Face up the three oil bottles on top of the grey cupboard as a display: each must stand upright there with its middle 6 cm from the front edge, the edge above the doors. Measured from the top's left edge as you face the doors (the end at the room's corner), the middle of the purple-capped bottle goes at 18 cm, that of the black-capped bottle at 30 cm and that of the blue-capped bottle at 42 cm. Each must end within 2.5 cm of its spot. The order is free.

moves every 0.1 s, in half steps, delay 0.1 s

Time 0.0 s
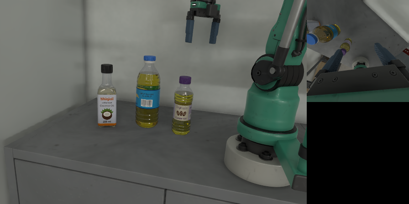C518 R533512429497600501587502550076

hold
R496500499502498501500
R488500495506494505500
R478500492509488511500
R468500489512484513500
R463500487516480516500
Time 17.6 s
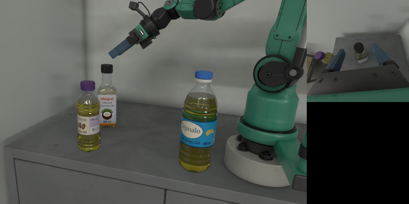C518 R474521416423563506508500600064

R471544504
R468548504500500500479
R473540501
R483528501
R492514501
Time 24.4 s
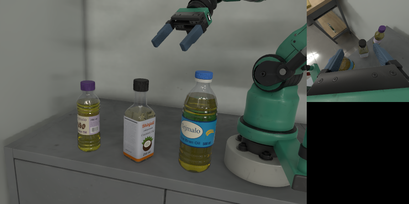C518 R507512378443563447431500573070

hold
hold
hold
hold
hold
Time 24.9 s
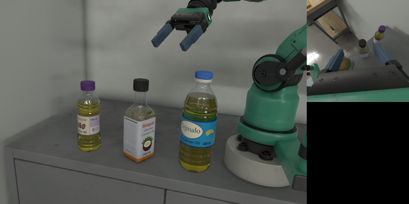C518 R507512378443563447431500573070

done
